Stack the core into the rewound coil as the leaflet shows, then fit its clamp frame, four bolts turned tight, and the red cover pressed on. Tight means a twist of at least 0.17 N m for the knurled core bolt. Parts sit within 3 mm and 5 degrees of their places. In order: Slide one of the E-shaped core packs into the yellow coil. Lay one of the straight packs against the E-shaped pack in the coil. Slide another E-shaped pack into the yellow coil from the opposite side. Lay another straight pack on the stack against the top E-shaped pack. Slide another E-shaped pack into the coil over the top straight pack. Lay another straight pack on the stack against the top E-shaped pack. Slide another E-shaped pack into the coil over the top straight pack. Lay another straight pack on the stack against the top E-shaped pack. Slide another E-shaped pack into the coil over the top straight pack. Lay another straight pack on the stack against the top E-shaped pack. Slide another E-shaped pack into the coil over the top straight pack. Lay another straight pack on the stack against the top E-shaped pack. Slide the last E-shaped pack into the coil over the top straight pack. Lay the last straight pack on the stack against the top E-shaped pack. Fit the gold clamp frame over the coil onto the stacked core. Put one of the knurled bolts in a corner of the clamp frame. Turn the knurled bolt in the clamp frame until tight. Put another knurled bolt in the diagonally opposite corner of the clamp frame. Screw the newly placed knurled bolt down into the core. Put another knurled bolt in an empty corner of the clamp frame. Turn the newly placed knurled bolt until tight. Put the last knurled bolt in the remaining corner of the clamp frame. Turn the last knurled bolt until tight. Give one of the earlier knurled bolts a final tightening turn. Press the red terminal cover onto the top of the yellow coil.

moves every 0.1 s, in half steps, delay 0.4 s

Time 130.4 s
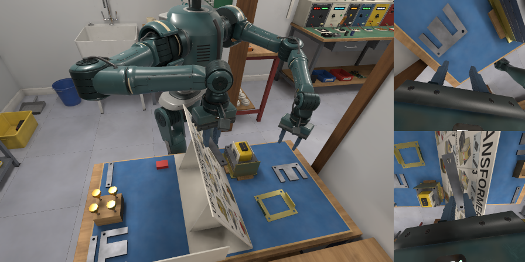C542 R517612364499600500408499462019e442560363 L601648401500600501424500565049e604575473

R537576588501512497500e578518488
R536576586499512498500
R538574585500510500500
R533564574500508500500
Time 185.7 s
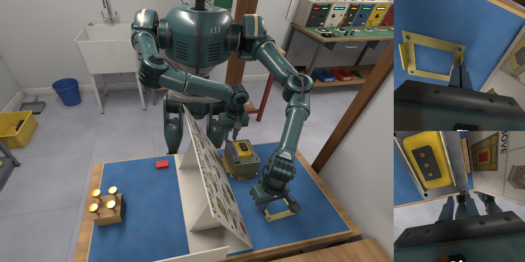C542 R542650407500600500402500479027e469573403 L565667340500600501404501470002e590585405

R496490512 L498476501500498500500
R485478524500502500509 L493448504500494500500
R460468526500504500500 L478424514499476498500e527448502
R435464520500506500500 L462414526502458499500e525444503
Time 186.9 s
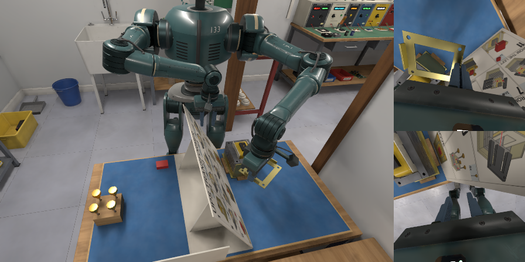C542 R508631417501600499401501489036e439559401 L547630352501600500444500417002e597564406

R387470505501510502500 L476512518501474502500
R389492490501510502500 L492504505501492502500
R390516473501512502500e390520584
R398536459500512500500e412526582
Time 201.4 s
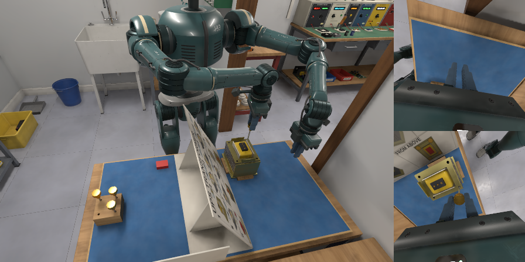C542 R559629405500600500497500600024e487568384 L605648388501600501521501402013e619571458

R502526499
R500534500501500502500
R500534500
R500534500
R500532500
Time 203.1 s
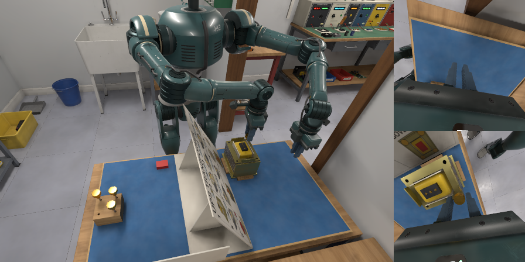C542 R559642405500600500494500600025e487575384 L605648388501600501521501402013e619571458

R499500498498616501500
R499500498498620501500
R499500498500620500500
R500500500500622500500
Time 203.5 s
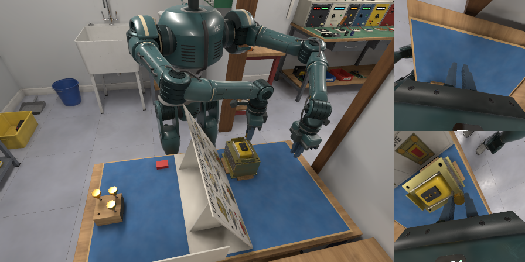C542 R559642405500600500529500596024e487575384 L605648388501600501521501402013e619571458

R500500500498618501500
R500498500501620502500
R500498500501620502500
R500498500501622502500
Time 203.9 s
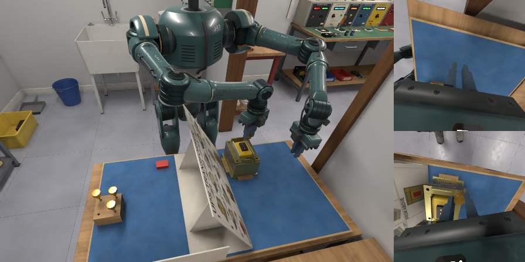C542 R559642405500600500593500538024e487576384 L605648388501600501521501402013e619571458

R500498500498620501500
R500498500499620503500
R500498500501620502500
R499498498500620500500
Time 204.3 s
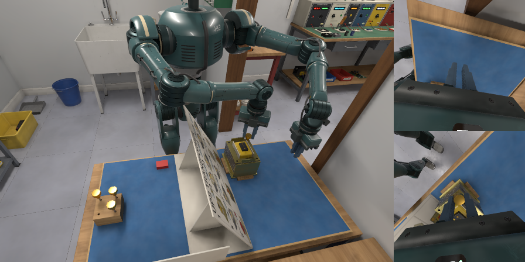C542 R559642405500600500588499452024e487577384 L605648388501600501521501402013e619571458

R499498498500620500500
R499498498500620500500
R501498497500620500500
R501498497500618500500
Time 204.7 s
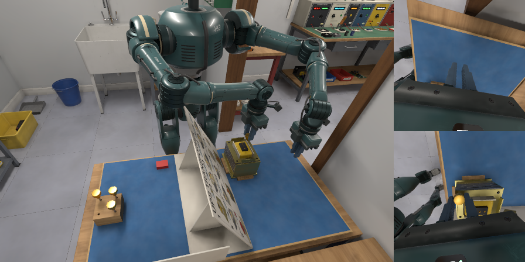C542 R559642405500600499517499402024e487579385 L605648388501600501521501402013e619571458

R501498497500620500500
R499498498500620500500
R499498498500618500500
R499500498500620500500
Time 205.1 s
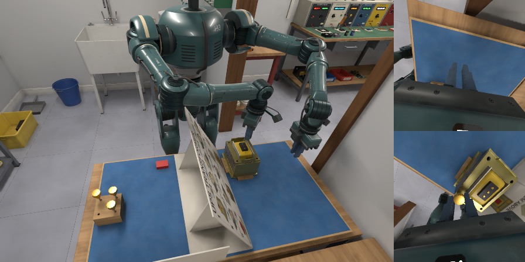C542 R559642405500600499426500432024e487581385 L605648388501600501521501402013e619571458

R499500498500622500500
R499500498500620500500
R499500498501620502500
R499500498501614502500
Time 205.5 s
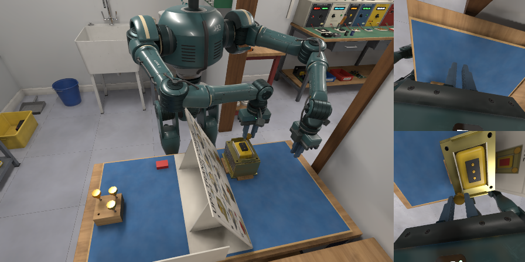C542 R559642405500600499401500514024e486583385 L605648388500600501521501402013e619571458

R499500498501572502500
R499500498501526502500
hold
hold
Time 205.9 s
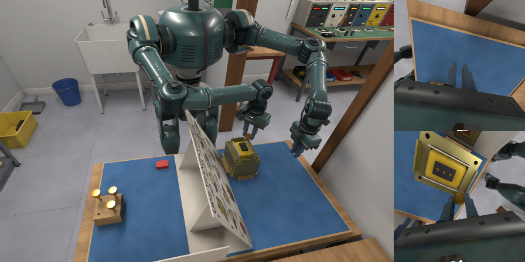C542 R559642405500600499438501578024e486586386 L605648388501600501521501402013e619571458

R499498498501498502510
R500498500501488502507
R501500502500448500500
R499500503500404500500
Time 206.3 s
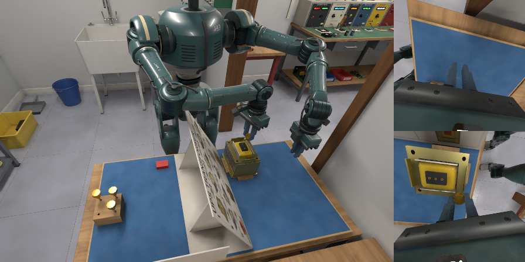C542 R559642405500600499447501585024e486586386 L605648388501600501521501402013e619571458

R498500501500384500500
R500500500500380500500
R500500500500382500500
R501500502500380500500
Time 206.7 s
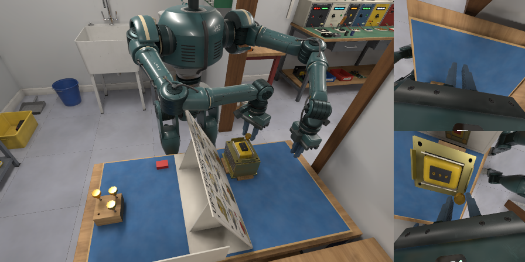C542 R559641405500600499420500561031e486585386 L605648388501600501521501402013e619571458

R500500500500380500500
R500500500500382500500
R500500500500380500500
R500500500500380500500
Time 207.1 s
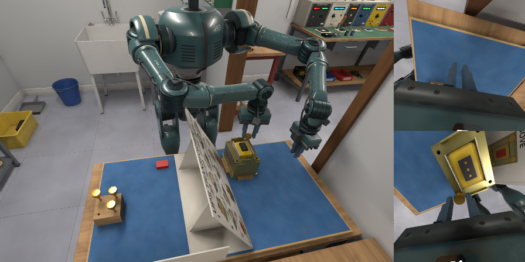C542 R559642405500600499403500476031e487582385 L605648388501600501521501402013e619571458

R500498500502382499500
R500500500502380499500
R500500500500380500500
R500500500500380500500
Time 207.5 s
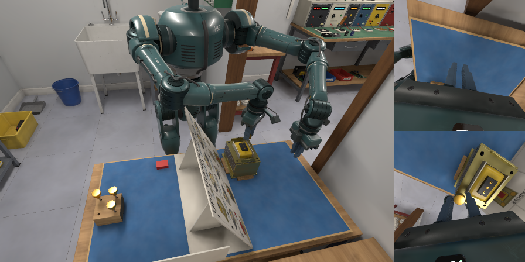C542 R559641405500600499457499410031e487579385 L605648388501600501521501402013e619571458

R500500500500382500500
R500500500500382500500
R501500502500380500500
R502500499500382500500
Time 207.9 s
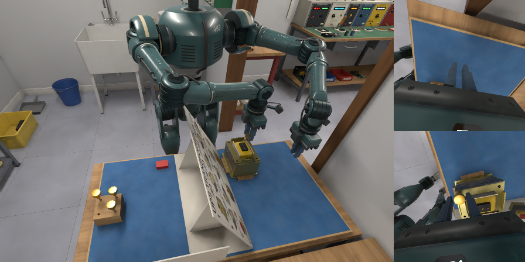C542 R559641405500600500543500410031e487577385 L605648388501600501521501402013e619571458

R500500500500380500500
R500498500500382500500
R500500500500380500500
R500500500500380500500
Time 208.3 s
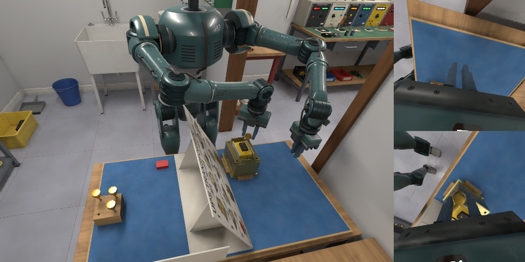C542 R559642405500600499597500476031e487576385 L605648388501600501521501402013e619571458

R500500500500380500500
R500500500500382500500
R500500500500382500500
R500500500500388500481
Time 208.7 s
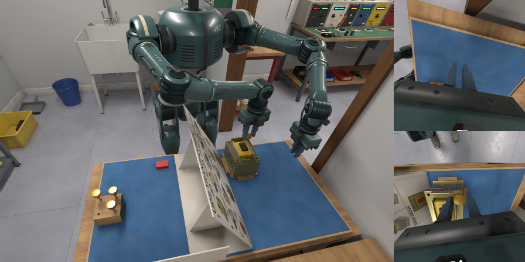C542 R559641405500600499580501560031e488575385 L605648388501600501521501402013e619571458

R500500500500430500500
R500500500501486502500
R501500502501548502500
R501500502500596500500
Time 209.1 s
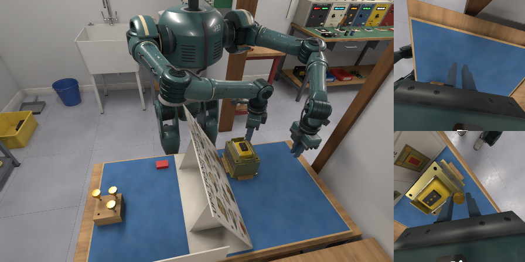C542 R559641405500600499506501600027e488574384 L605648388501600501521501402013e619571458

R501500502500616500500
R501500502500620500500
R501500502500620500500
R501500502500620500500
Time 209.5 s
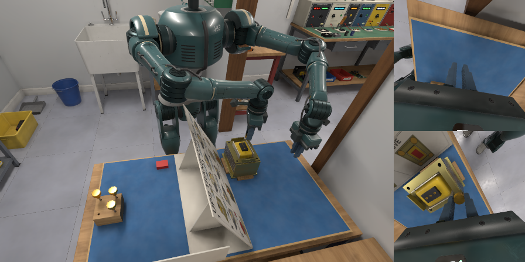C542 R559642405500600499531501595024e488574385 L605648388501600501521501402013e619571458

R501500502500618500500
R501500502500618500500
R501500502500620500500
R501500502500620500500
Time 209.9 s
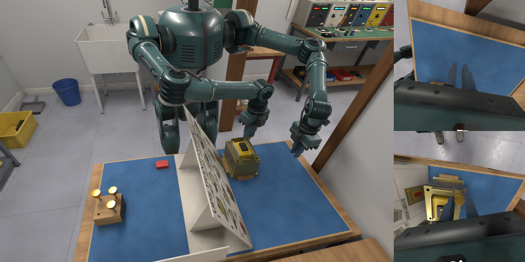C542 R559642405500600500597500524024e487575385 L605648388501600501521501402013e619571458

R501500502500620500500
R501500502500620500500
R501500502500620500500
R503500501500620500500
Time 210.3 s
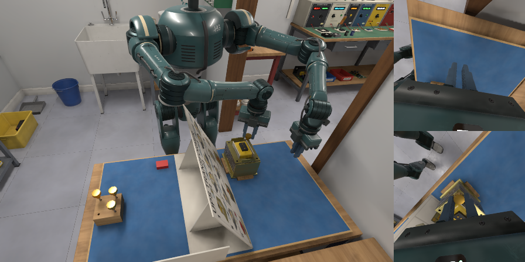C542 R559642405500600500586500449024e487576384 L605648388501600501521501402013e619571458

R503500501500620500500
R503500501500620500500
R503500501500620500500
R503500501500620500500
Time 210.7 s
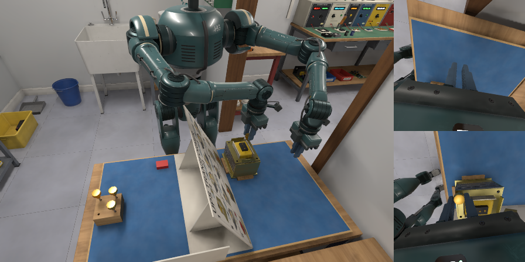C542 R559642405500600499515499401024e487577385 L605648388501600501521501402013e619571458

R502500499500620500500
R502500499500620500500
R502500499500620500500
R502500499500620500500
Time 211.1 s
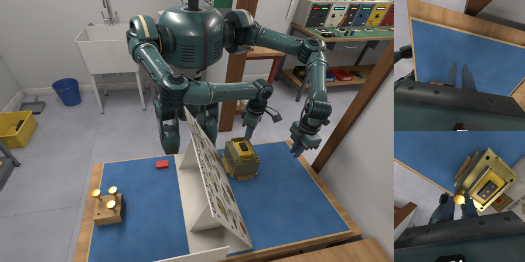C542 R559642405500600499433499426024e487579385 L605648388501600501521501402013e619571458

R502500499500620500500e500520504
R500500500500620500500
R500500500500620500500
R500500500501610502500
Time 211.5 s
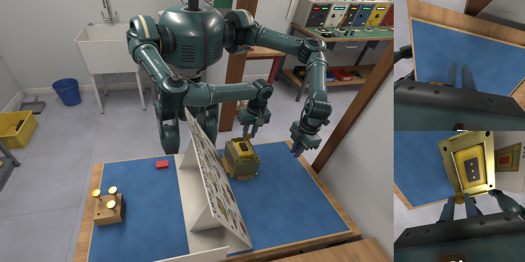C542 R559642405500600499400500506024e487581385 L605648388501600501521501402013e619571458

R500500500501570502500
hold
R500500500500504500500
hold
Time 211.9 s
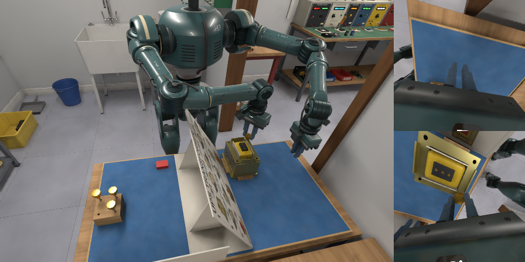C542 R559642405500600499445501584024e486585386 L605648388501600501521501402013e619571458

hold
R500500500500498500510
R500500500500488500507
R500500500500448500500
R500500500500406500500
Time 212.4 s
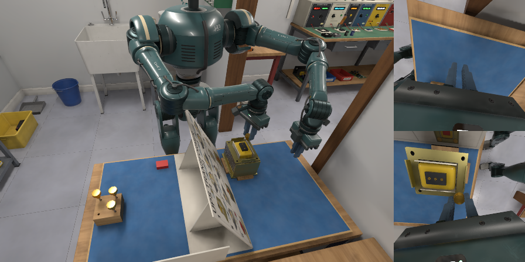C542 R559642405500600499449501586024e486585386 L605648388501600501521501402013e619571458

R500500500500384500500
R500500500500380500500
R500500500500382500500
R500498500500380500500
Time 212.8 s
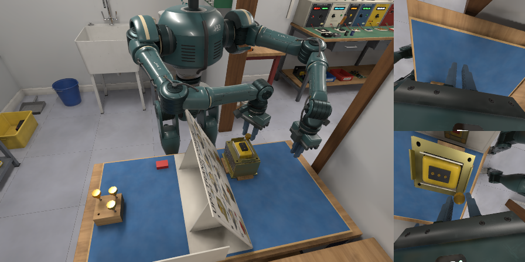C542 R559642405500600499422501562031e486584386 L605648388501600501521501402013e619571458

R500498500500380500500
R500500500500378500500
R500500500500380500500
R500500500500380500500
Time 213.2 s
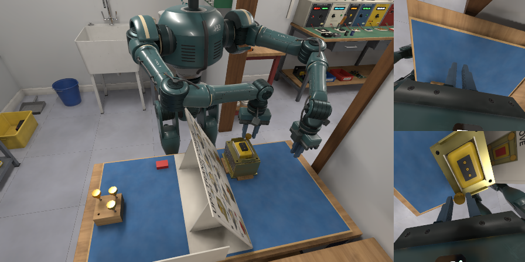C542 R559641405500600499402500479031e487581385 L605648388501600501521501402013e619571458

R500500500500380500500
R500500500500380500500
R500500500502380499500
R500500500502380499500
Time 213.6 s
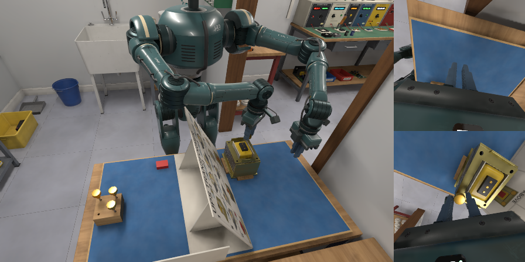C542 R559641405500600499455499411031e487579385 L605648388501600501521501402013e619571458

R500500500500382500500
R500500500500380500500
R500500500500378500500
R500500500500380500500
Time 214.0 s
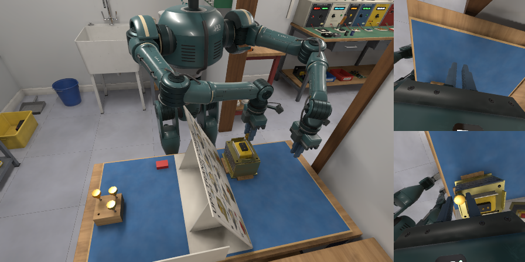C542 R559642405500600500551500414031e487577385 L605648388501600501521501402013e619571458

R500500500500380500500
R500500500500380500500
R500500500500380500500
R500500500500378500500
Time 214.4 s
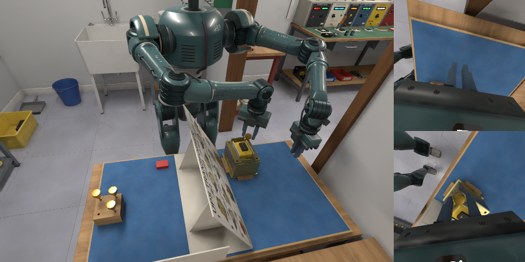C542 R559642405500600500597500475031e487576385 L605648388501600501521501402013e619571458

R500500500500380500500
R501500502500380500500
R501500502500380500500
R500498500500388500481
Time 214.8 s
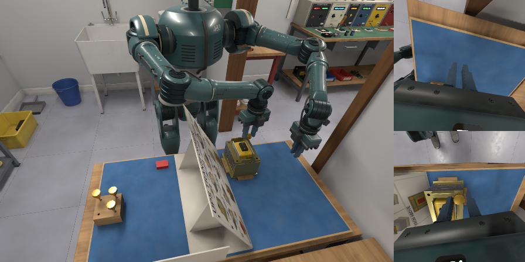C542 R559642405500600499580501560031e488574385 L605648388501600501521501402013e619571458

R500498500500432500500
R500500500500486500500
R501500502500548500500
R501500502500594500500
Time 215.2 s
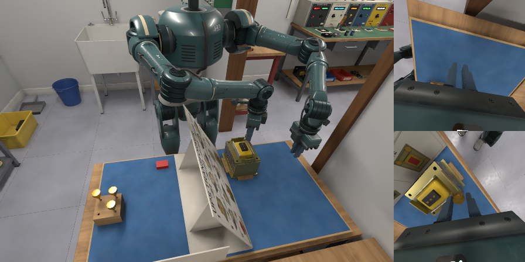C542 R559642405500600499507501600027e488574385 L605648388501600501521501402013e619571458

R501500502500616500500
R501500502500622500500
R501500502500624500500
R501500502500622500500
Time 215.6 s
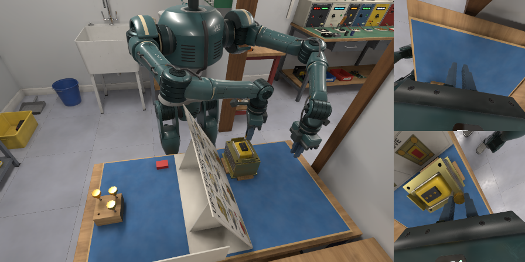C542 R559642405500600499531501595023e488574385 L605648388501600501521501402013e619571458

R501500502500622500500
R501500502500622500500
R501500502500622500500
R501500502500622500500
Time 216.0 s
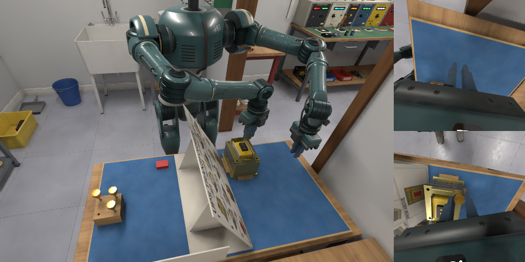C542 R559642405500600499593500536023e488575385 L605648388501600501521501402013e619571458

R501500502500622500500
R501500502500622500500
R503500501500622500500
R503500501500624500500
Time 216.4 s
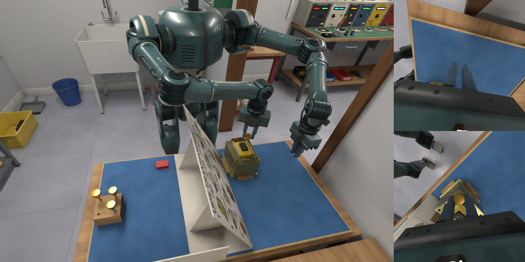C542 R559642405500600499581500441023e487576385 L605648388501600501521501402013e619571458

R503500501500622500500
R503500501500622500500
R503500501500622500500
R503500501500624500500
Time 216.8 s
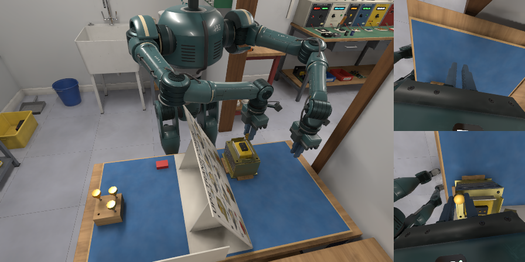C542 R559642405500600499516499401023e487577385 L605648388501600501521501402013e619571458

R502500499500620500500
R502500499500620500500
R500500500498622501500
R500500500498624501500e499516503
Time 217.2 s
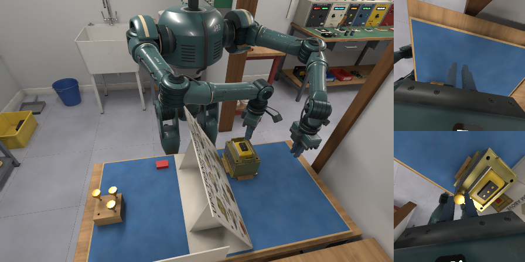C542 R559642405500600500433499426023e487579385 L605648388501600501521501402013e619571458

R500500500500622500500
R500500500500620500500
R500500500500622500500
R500500500500610500500
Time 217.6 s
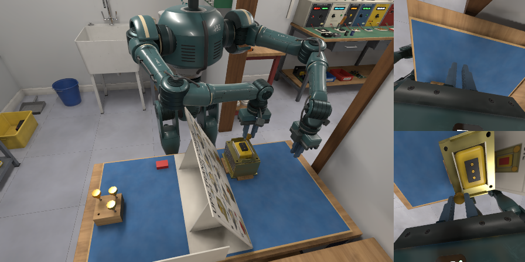C542 R559642405500600499400500506024e487581385 L605648388501600501521501402013e619571458

R500500500500570500500
hold
hold
hold
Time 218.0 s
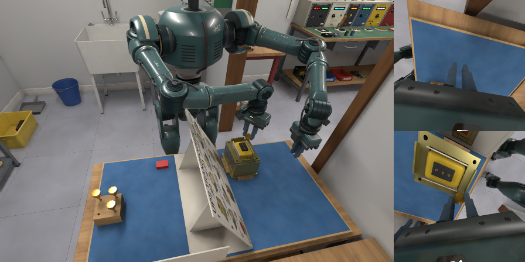C542 R559642405500600499445501584024e486584386 L605648388501600501521501402013e619571458

R500500500500498500510
R500500500500488500507
R500500500500448500500
R500500500500406500500
R500500500500384500500
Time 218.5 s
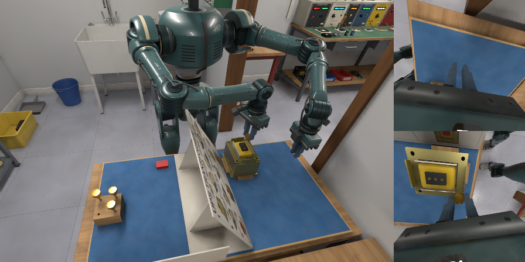C542 R559642405500600499449501586024e486584386 L605648388501600501521501402013e619571458

R500500500500380500500
R500498500500380500500
R500498500500380500500
R500500500500380500500
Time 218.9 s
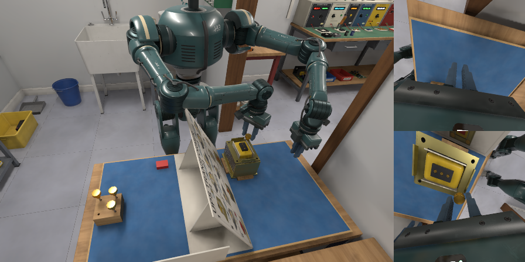C542 R559642405500600499415500553031e486583385 L605648388501600501521501402013e619571458

R500500500500380500500
R500500500500380500500
R500500500500380500500
R500500500502380499500
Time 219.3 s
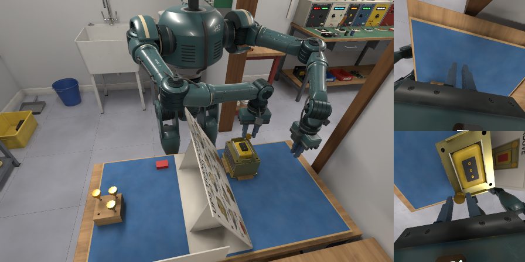C542 R559641405500600499405500468031e487580385 L605648388501600501521501402013e619571458

R501500502502378499500
R500500500500380500500
R502500499500382500500
R502500499500380500500
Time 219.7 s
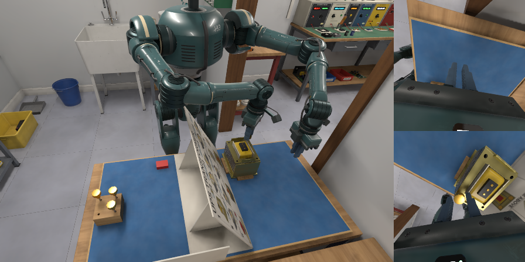C542 R559641405500600499465499406031e487578385 L605648388501600501521501402013e619571458

R500500500500382500500
R498500501500380500500
R500500500500378500500
R500500500500380500500
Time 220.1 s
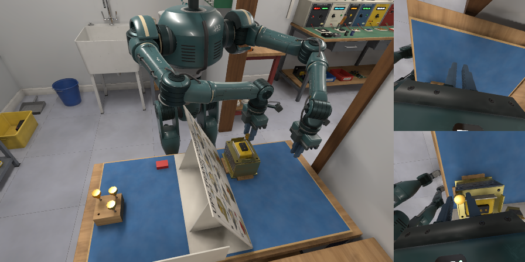C542 R559642405500600499552500414031e487576385 L605648388501600501521501402013e619571458

R500500500500382500500
R500500500502382499500
R500500500502380499500
R500500500500378500500
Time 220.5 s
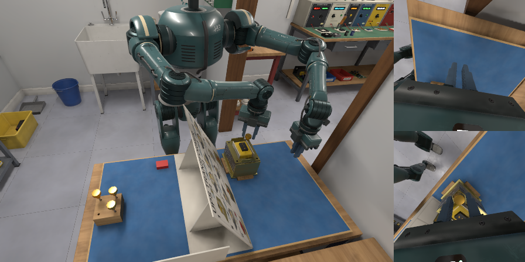C542 R559642405500600499599500487031e488575385 L605648388501600501521501402013e619571458

R500500500500380500500
R500500500500380500500
R500500500500390500481
R500500500500434500500
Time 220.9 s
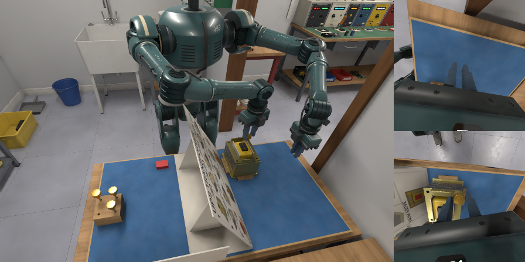C542 R559642405500600500573500568031e488574384 L605648388501600501521501402013e619571458

R500500500500484500500
R501500502500546500500
R501500502500596500500
R501500502500616500500
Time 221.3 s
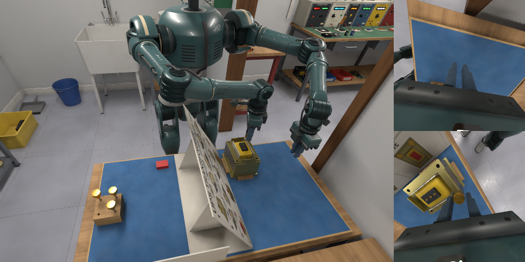C542 R559642405500600500500500600025e488574385 L605648388501600501521501402013e619571458

R501500502500620500500
R501498502500622500500
R501498502500620500500
R501498502500620500500
